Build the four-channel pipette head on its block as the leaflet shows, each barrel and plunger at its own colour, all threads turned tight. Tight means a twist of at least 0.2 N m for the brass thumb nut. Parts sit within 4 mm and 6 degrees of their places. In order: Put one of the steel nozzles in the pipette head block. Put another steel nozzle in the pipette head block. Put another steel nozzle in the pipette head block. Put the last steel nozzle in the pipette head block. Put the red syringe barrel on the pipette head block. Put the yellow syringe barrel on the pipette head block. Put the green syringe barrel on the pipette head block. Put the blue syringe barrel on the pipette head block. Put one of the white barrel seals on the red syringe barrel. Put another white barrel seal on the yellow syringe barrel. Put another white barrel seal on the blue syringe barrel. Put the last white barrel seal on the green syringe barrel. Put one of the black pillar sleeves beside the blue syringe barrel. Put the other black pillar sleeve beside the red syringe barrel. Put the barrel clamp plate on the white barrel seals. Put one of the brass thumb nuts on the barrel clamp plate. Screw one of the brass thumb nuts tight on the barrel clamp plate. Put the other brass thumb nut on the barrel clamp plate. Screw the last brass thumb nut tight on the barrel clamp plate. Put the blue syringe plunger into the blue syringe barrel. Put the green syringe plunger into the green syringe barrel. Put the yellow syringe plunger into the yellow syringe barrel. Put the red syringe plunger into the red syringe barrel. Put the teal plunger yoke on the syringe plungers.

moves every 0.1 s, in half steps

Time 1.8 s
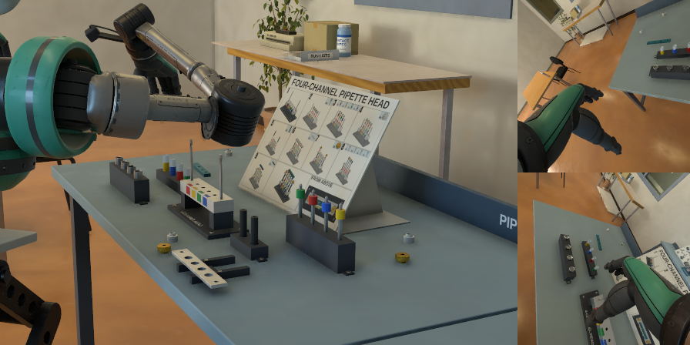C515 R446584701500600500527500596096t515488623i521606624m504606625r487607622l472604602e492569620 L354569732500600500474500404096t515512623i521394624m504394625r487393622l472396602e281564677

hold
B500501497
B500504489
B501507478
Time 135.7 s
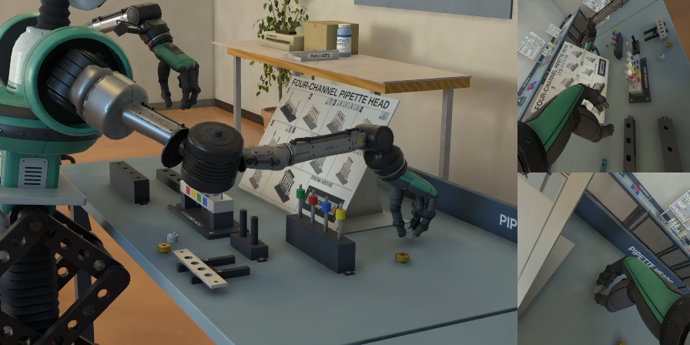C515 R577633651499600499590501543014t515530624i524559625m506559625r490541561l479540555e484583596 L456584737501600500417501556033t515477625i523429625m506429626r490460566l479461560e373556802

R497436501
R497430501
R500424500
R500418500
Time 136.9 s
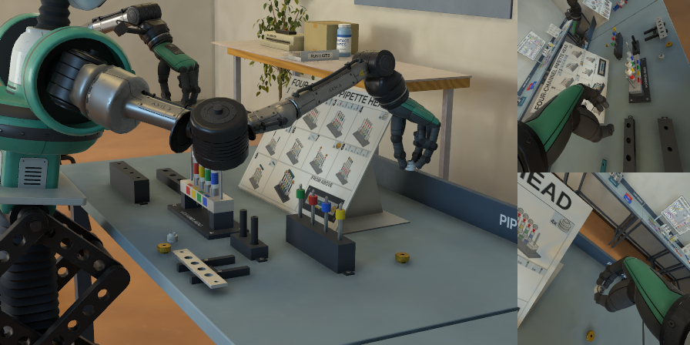C515 R577600651499600499590501543014t516530625i524559625m506559625r490541561l479540555e488573596 L456584737501600500417501556033t515477625i523429625m506429626r490460566l479461560e373556802

B497499500
B489496500
B478491500
B466487500
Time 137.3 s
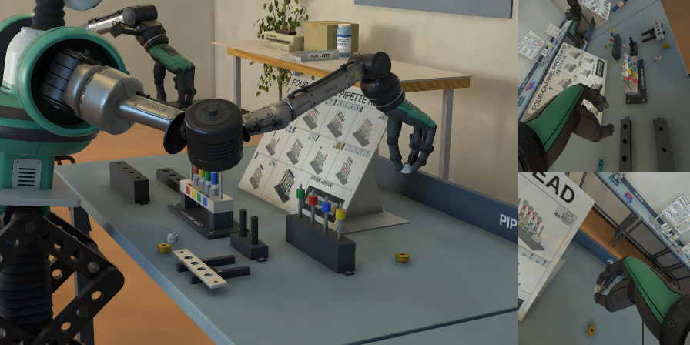C515 R573600647499600499590502543014t517530625i524559625m506559625r490541561l479540555e484573592 L453584733500600500417500556033t515477625i523429625m506429626r490460566l479461560e370556799

B456483500
Rt499506499 B448480500
B444478500
B442477499
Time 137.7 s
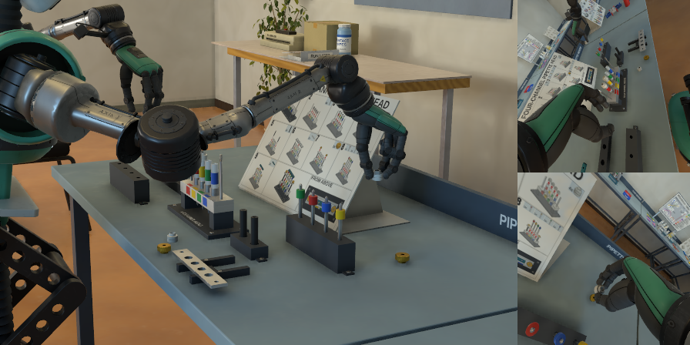C515 R556600629499600499590501543014t516530625i524559625m506559625r490541561l479540555e469573576 L435583715501600500417501556033t515477625i523429625m506429626r490460566l479461560e354556783

B442477499
B444478500
B450481500
B458484500
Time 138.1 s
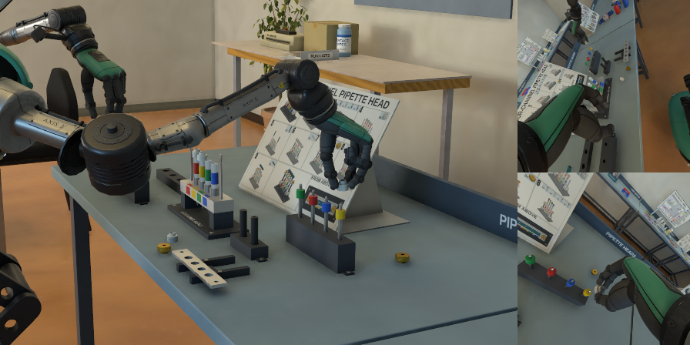C515 R539599611499600500590501543014t515530625i524559625m506559625r490541561l479540555e452573558 L418583697501600500417501556033t515477625i523429625m506429626r490460566l479461560e337556765

B467487500
B478491500
B490496500
hold
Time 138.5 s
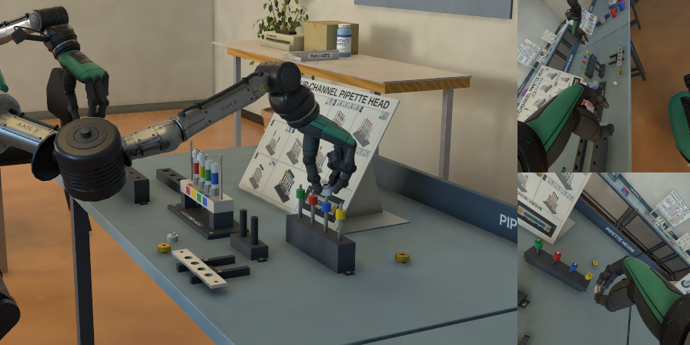C515 R533599605500600500590501543014t515530625i524559625m506559625r490541561l479540555e444573550 L413583691501600501417501556033t515477625i523429625m506429626r490460566l479461560e330556757

hold
hold
hold
hold
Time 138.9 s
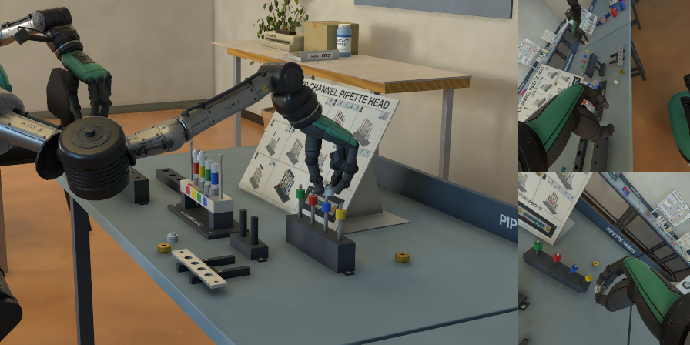C515 R534600606499600499590501543014t515530625i524559625m506559625r490541561l479540555e445573551 L413583692501600500417501556033t515477625i523429625m506429626r490460566l479461560e330556757

R484496515500498500500 L512498512
R472494538 L532500532
R457490562500496500500 L548502553
R444486575500494500500 L559500564
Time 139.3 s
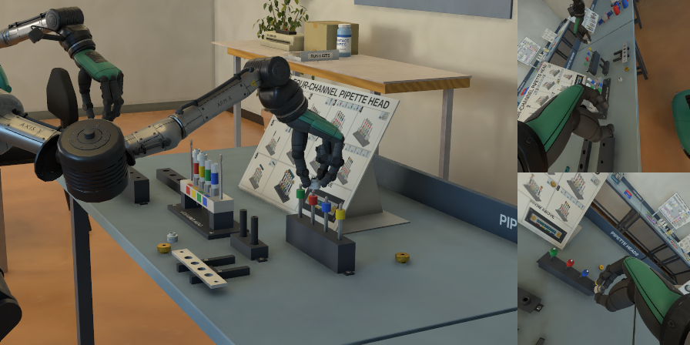C515 R527598615500600499589501545014t515530625i524559625m506559625r490541561l479540555e444574550 L420584699500600500417500556033t515477625i523429625m506429626r490460566l479461560e332556757

R434484582500492500500 L567498570
R432482586499492502500 L570500574
R432484588499494502500 L572500574
R433484588500494500500 L572498574e541500497
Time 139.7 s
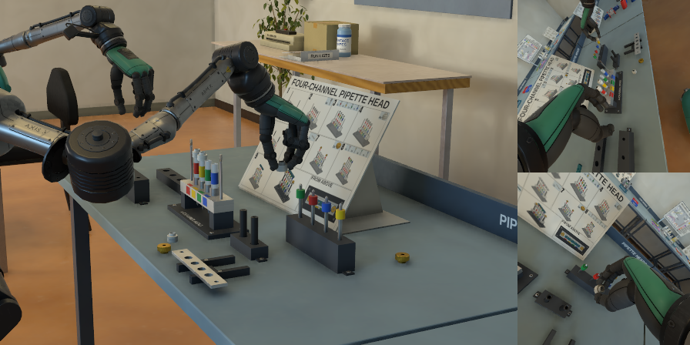C515 R513595632500600499587501549014t515530625i524559625m506559625r490541561l479540555e446575555 L435584715500600500417500556033t515477625i523429625m506429626r490460566l479461560e339558757

R433484588500492500500 L572498574
R432482588502492501500e517498541 L572498574
R432482586501494503500 L569500571
R432482586499494502500 L562500566
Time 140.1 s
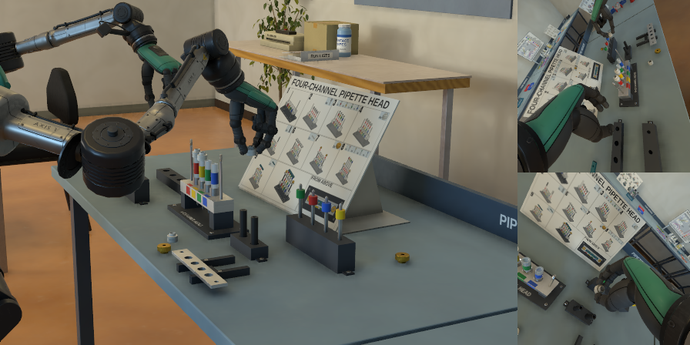C515 R498591651499600500585501553014t515530625i524559625m506559625r490541561l479540555e449576563 L449584730500600499417500556033t515477625i523429625m506429626r490460566l479461560e350559755

R434482587500492500500 L550498554
R432486586500492500500 L535498538503500499500
R437496581500494500500 L518498519
R443510573500494500500
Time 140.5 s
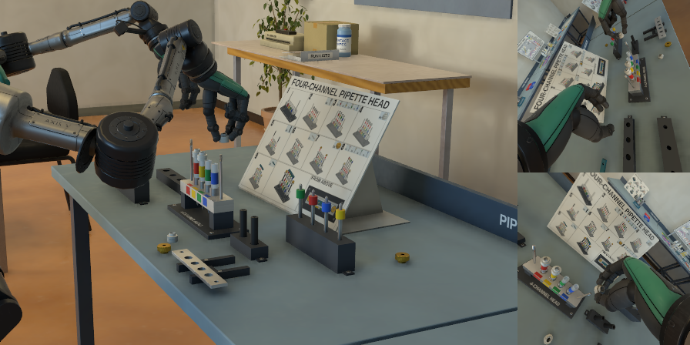C515 R485589668500600499582501557014t515530625i524559625m506559625r490541561l479540555e452576576 L455584737500600500417500556033t515477625i523429625m506429626r490460566l479461560e357559753

R460532550 L500498500
R476550529502498501500
R492550512e494518495
R497536503
